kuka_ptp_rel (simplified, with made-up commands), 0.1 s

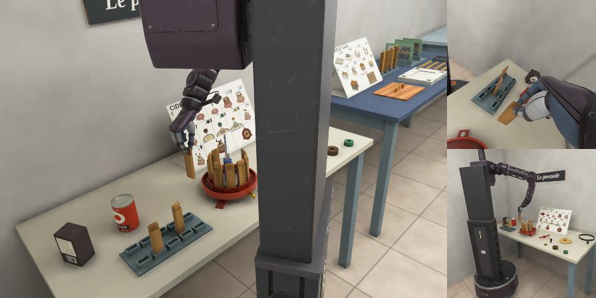R joints 22 75 -81 98 137 -23 -95, 253 -268 201, -14 12 -98, 45 89 5, 0, tips 13 32 105, 13 47 106, 5 37 58, -8 34 51, -18 33 47. Torso joints 868. Base. Camera -186 537 670, 33 -82 -47, -94 -34 -8

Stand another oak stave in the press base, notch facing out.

PTP_REL {A1 -6.88, A2 0.01, A3 5.52, A4 -2.14, A5 8.51, A6 0.27, A7 -7.05}
